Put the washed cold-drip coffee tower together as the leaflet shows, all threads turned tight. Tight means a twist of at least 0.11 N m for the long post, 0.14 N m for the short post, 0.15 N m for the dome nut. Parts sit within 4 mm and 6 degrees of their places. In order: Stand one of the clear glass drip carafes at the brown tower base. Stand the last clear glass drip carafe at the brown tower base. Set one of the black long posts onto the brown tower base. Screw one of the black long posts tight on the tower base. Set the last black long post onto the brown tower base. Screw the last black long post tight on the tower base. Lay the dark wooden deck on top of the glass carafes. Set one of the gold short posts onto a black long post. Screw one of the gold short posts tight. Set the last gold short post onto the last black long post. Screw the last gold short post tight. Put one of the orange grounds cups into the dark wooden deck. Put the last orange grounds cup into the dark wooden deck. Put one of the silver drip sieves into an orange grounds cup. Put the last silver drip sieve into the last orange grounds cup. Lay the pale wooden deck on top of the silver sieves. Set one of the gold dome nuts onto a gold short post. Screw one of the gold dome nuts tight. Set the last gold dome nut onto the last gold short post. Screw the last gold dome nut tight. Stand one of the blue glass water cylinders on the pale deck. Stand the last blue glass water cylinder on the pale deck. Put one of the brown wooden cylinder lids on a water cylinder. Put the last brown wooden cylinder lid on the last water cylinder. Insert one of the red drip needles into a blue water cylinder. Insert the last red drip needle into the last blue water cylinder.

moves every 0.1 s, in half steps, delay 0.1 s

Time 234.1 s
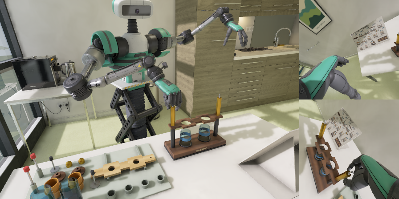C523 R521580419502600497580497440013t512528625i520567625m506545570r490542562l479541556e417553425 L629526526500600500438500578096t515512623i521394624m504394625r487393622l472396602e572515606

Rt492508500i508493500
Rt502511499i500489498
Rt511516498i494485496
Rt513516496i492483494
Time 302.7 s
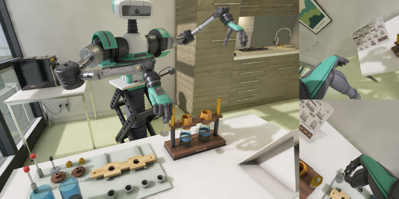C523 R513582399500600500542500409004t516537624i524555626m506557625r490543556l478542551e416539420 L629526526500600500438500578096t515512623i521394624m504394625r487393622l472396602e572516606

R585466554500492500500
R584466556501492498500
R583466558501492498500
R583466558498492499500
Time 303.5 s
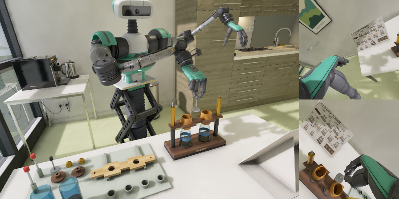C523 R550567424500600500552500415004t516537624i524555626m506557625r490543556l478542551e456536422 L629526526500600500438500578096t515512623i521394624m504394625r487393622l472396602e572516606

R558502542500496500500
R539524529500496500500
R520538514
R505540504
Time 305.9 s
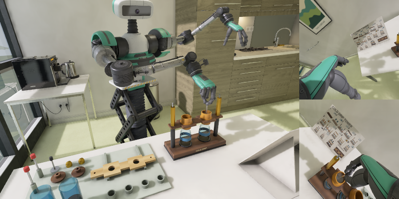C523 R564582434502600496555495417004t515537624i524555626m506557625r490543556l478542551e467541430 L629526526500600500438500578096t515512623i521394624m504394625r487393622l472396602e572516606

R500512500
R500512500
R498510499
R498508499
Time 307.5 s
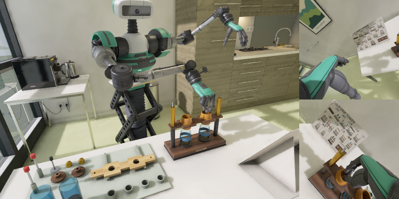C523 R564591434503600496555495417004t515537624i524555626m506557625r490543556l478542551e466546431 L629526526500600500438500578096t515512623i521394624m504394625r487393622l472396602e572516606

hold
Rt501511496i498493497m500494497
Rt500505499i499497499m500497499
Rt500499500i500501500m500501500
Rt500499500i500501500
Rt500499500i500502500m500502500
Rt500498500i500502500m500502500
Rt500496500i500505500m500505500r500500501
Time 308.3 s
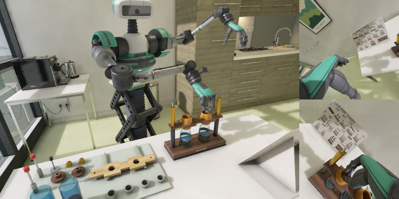C523 R564592434502600496555495417009t515534625i524557626m506559625r490543556l478542551e466546431 L629526526500600500438500578096t515512623i521394624m504394625r487393622l472396602e572516606

Rt500491500i500511500m500510500r500497503l500499501
Rt500493500i500509500m500507500r500498506l501498505
Rm500503500r500499504l500498504
Rt500496500r500500503l501498504
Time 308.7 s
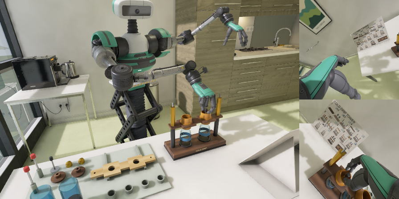C523 R564592434502600496555495417024t515528624i524567626m506568625r490540560l478540554e466546431 L629526526500600500438500578096t515512623i521394624m504394625r487393622l472396602e572516606

Rr500500502l501499505
Rr500500502l501500504
Rt501497500r500500502
R499498502r500500502
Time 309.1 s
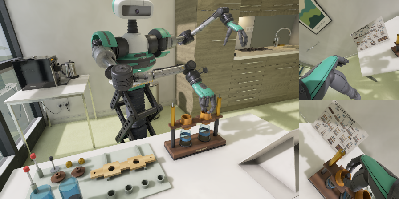C523 R564592434502600496555495417025t515527624i524567626m506567625r490540563l479539559e466546431 L629526526500600500438500578096t515512623i521394624m504394625r487393622l472396602e572516606

R499484502t501497501r500500502l500500501
R500466500r500500502
R501446498t500501500e503474493
R500430500e506466492
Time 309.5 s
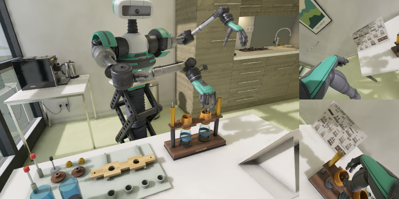C523 R564587434502600496555495417028t516524625i524567626m506567625r490540565l479539560e467545430 L629526526500600500438500578096t515512623i521394624m504394625r487393622l472396602e572516606

R500416500e508462493
R498404499e510460493
R495396497e506456492
R485398493e501456489
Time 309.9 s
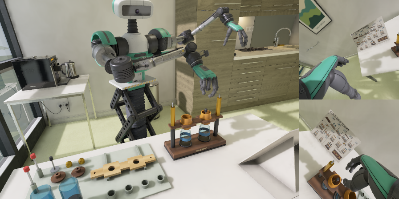C523 R564568434503600496555495417026t516526624i524568626m506567625r490540566l479539560e468537429 L629526526500600500438500578096t515512623i521394624m504394625r487393622l472396602e572516606

R457422483500498500500e469472477
R425454472500492500500e433490463
R406492465500488500500
R400522463501486503500
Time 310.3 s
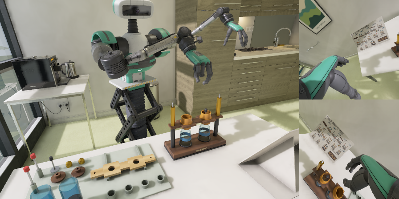C523 R552553430503600495558494419026t516526624i524568626m506567625r490540566l479539560e461530424 L629526526500600500438500578096t515512623i521394624m504394625r487393622l472396602e572516606

R402534464501486503500
R404540465501486503500
R403540466502486501500e376510492
R403538466502486501500
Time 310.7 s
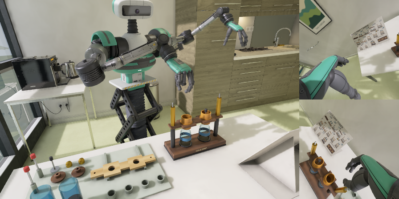C523 R531561422503600496567495426026t516526624i524568626m506567625r490540566l479539560e437536418 L629526526500600500438500578096t515512623i521394624m504394625r487393622l472396602e572516606

R403538466501486503500
R403536466501486503500
R403536466502486501500
R404536469502486501500
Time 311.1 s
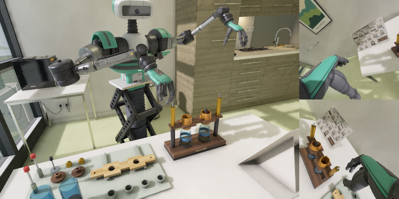C523 R510569415502600497575496433026t516526624i524568626m506567625r490540566l479539560e409535421 L629526526500600500438500578096t515512623i521394624m504394625r487393622l472396602e572516606

R403536471502486501500
R402536473502486501500
R401536472502486501500
R401536472500486500500
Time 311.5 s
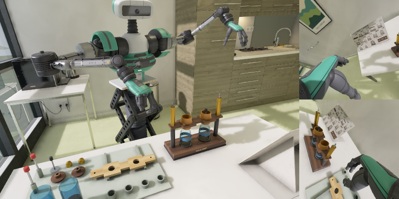C523 R488577409502600498581497442026t516526624i524568626m506567625r490540566l479539560e385527432 L629526526500600500438500578096t515512623i521394624m504394625r487393622l472396602e572516606

R401536476500486500500
R400536478502486501500
R402536479502486501500e466456555
R402536479500486500500e472464551
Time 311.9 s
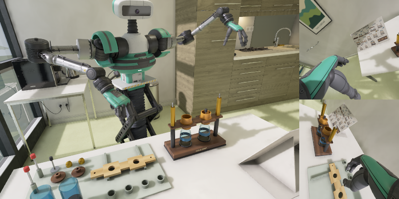C523 R466585404502600499587498451026t516526624i524568626m506567625r490540566l479539560e371514447 L629526526500600500438500578096t515512623i521394624m504394625r487393622l472396602e572516606

R399536480499486502500e476470546
R400536483501486503500
R401534485502484501500
R400536487500484500500
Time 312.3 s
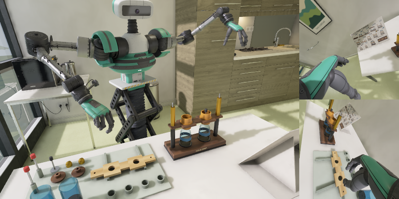C523 R444594400501600499592499460026t516526624i524568626m506567625r490540566l479539560e366507457 L629526526500600500438500578096t515512623i521394624m504394625r487393622l472396602e572516606

R400536487500484500500
R400536487500484500500
R399536489499484502500
R399536489499484502500
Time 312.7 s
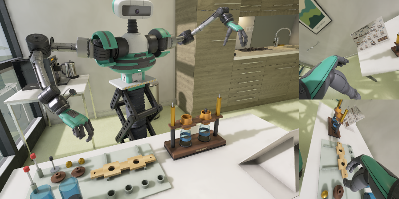C523 R422602397501600499596499471026t516526624i524568626m506567625r490540566l479539560e362510464 L629526526500600500438500578096t515512623i521394624m504394625r487393622l472396602e572516606

R401534490501486503500
R404534489501486503500
R413530489500486500500
R424526489500488500500
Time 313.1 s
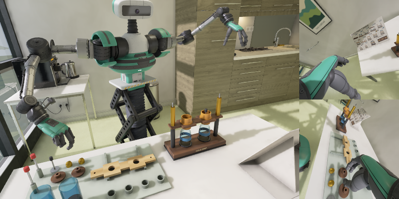C523 R400609395500600500598500481026t516526624i524568626m506567625r490540566l479539560e361515465 L629526526500600500438500578096t515512623i521394624m504394625r487393622l472396602e572516606

R437522493499492502500
R449520496499492502500
R462514496
R473508496501496503500
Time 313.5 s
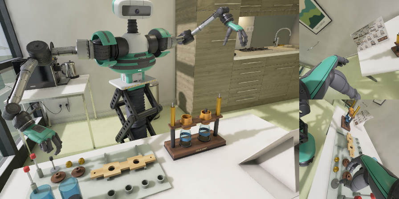C523 R387614394500600500599499488026t516526624i524568626m506567625r490540566l479539560e362518462 L629526526500600500438500578096t515512623i521394624m504394625r487393622l472396602e572516606

R486504498
R494502499
hold
hold
R498510499t499501500i500499500
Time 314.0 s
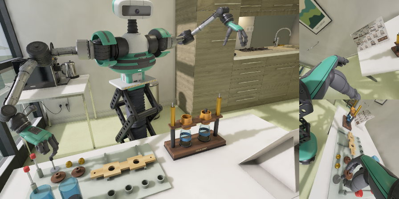C523 R384615394500600500599500489026t516526624i524568626m506567625r490540566l479539560e363519460 L629526526500600500438500578096t515512623i521394624m504394625r487393622l472396602e572516606

R496520500
R496524498
R497524501
R500520500
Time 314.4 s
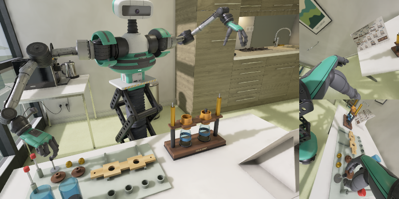C523 R384618393499600500599501489025t515527624i524567626m506567625r490540566l479539560e364520458 L629526526500600500438500578096t515512623i521394624m504394625r487393622l472396602e572516606

R500514500
R500508500
hold
hold
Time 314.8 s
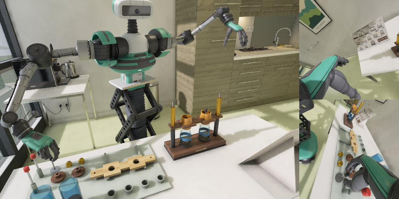C523 R384622393499600500599501489025t515527624i524567626m506567625r490540566l479539560e365521457 L629526526500600500438500578096t515512623i521394624m504394625r487393622l472396602e572516606

hold
Rt500504500i500494500m500495500
hold
Rt500504500i500493500m500495500
Rt500504500i500493500m500495500
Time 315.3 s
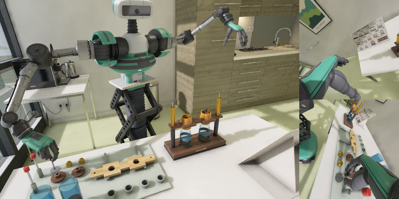C523 R384622393499600500599501489017t515530624i524561626m506563625r490540566l479539560e365521457 L629526526500600500438500578096t515512623i521394624m504394625r487393622l472396602e572516606

Ri500494500m500495500
Rt500504500i500493499m500495500
Rt500504500m500495500
Rt500499500i499499499m500495500
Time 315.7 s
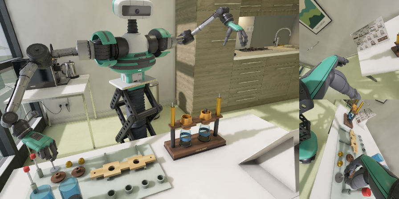C523 R384622393499600500599501489008t515533625i525555626m506557625r490540566l479539560e365521457 L629526526500600500438500578096t515512623i521394624m504394625r487393622l472396602e572516606

Rm500495500
Rt501505499i499497499m500499499
Rt501512497i499495499m500499498r500500498l500500498
Rt501514496i499494498m500498497r500500497l501500497
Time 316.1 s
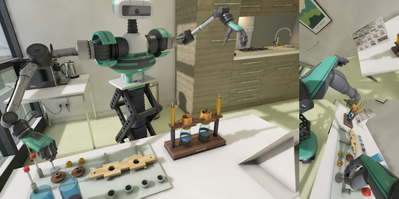C523 R384622393499600500599501489007t515532625i524555625m506554626r490540566l479539560e365521457 L629526526500600500438500578096t515512623i521394624m504394625r487393622l472396602e572516606

Ri498493498m500496498
Rr500500497l501501497
Rt502510497r500500497
Rl500500498
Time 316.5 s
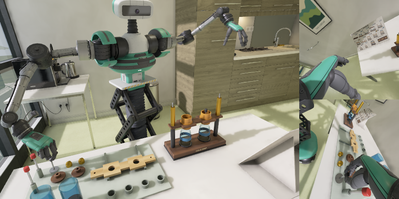C523 R384622393499600500599501489005t514535624i524555626m506555625r490540562l479540556e365521457 L629526526500600500438500578096t515512623i521394624m504394625r487393622l472396602e572516606

Rr500500497l500500498
R500490500
R502472501r500501497l500501498
R505452503
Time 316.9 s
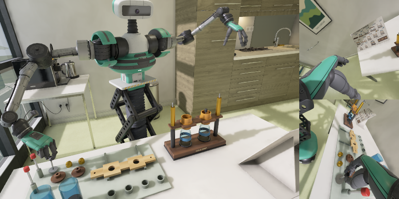C523 R384620393499600500599501489005t514535624i524555626m506555625r490540559l479540554e364521457 L629526525500600500438500578096t515512623i521394624m504394625r487393622l472396602e572516606

R512438503
R528428506501502498500r500501499l500501498
R546424510501504498500
R567428513500506500500t501511497i498492497
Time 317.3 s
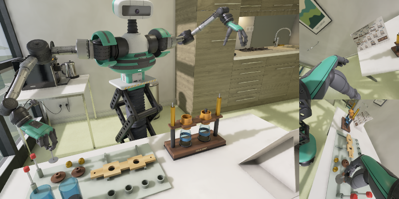C523 R388606395500600500599500488005t514535624i524555626m506555625r490541557l478541552e361517464 L629526526500600500438500578096t515512623i521394624m504394625r487393622l472396602e572516606

R583440516500506500500t501512497i498491497m500495498r499501499
R592452520500508500500t502514495i498491496m500494497
R596460520501508498500
R598462521501508498500t502512496i498492497m499495497r500501499
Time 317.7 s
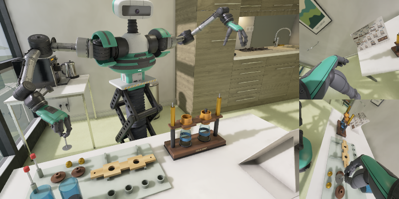C523 R407594398499600499599501483005t514535624i524554626m507555625r490542556l478541551e360510471 L629526526500600500438500578096t515512623i521394624m504394625r487393622l472396602e572516606

R598462521503508499500t502510497i499493498m499496498
R598460521500510500500
R598460521500510500500
R598462521501508498500
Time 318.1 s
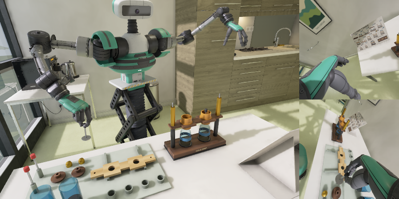C523 R428586402499600500597501476005t514535624i525554626m506554625r490543556l478541551e361506470 L629526526500600500438500578096t515512623i521394624m504394625r487393622l472396602e572516606

R598462521501508498500
R598462521500510500500
R597462523500510500500
R596462520501508498500e518518451
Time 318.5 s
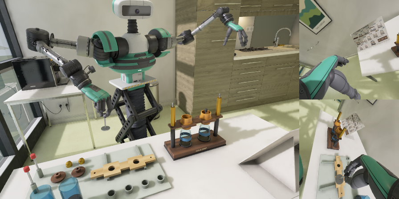C523 R450577407499600500595501470004t514535624i525554626m506554625r490543556l478541551e364503463 L629526526500600500438500578096t515512623i521394624m504394625r487393622l472396602e572516606

R596460520501508498500e522534442
R598460521500510500500
R598462521500510500500
R596462520501510498500
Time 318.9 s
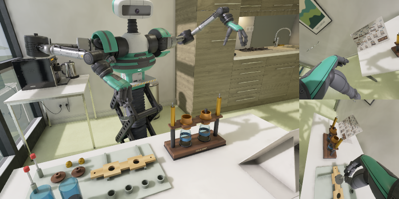C523 R472569411499600500593501465004t514535624i525554626m506554625r490543556l478541551e369509450 L629526526500600500438500578096t515512623i521394624m504394625r487393622l472396602e572515606

R597460518501508498500
R599462519500508500500
R598462521500510500500i497493497m500498499
R598460521498508499500
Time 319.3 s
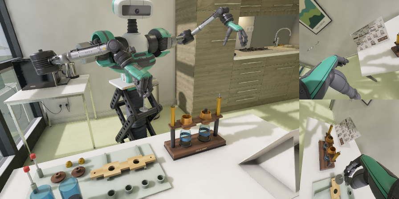C523 R493560415500600501591501458004t514535624i525554626m506554625r490543556l478541551e384526432 L629526526500600500438500578096t515512623i521394624m504394625r487393622l472396602e572515606

R599460524498508499500e624536447
R599462524500508500500e626518457
R597462523500508500500
R597470523500508500500
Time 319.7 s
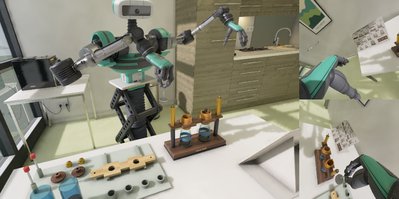C523 R515552420500600501588501452005t514535624i524555626m506554625r490543556l478541551e411534420 L629526526500600500438500578096t515512623i521394624m504394625r487393622l472396602e572516606

R600480522498508499500
R588512519498506499500t503512497i498491497m500497499
R563552516t503513496i498490496m500496498
R535578510t503514496
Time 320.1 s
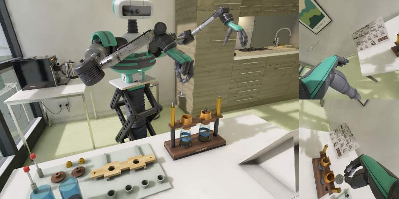C523 R535551424499600500585501448004t514535624i525555626m506554625r490543556l478541551e436535418 L629526526500600500438500578096t515512623i521394624m504394625r487393622l472396602e572516606

R512582503m500495498
R500572500
R498560499e482518505
R500546500
